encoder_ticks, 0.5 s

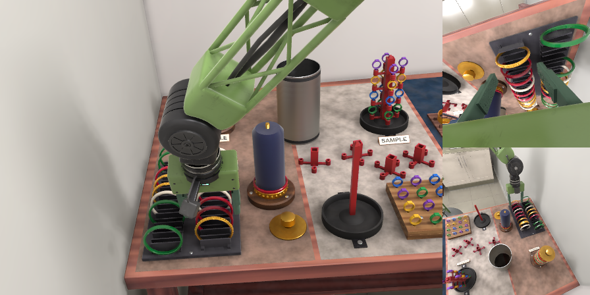R joints -12 44 94 -24 37 82, 938 123 929, 17 -21 -96, 78 63 0, 80. Torso joints 630. Base. Camera 464 584 1515, 56 -60 -57, -77 -63 -10
1914,2549,3120,1773,2466,2978,80,630,0,0,2048

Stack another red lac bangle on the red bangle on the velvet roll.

1914,2574,3129,1751,2437,3005,79,630,0,0,2048
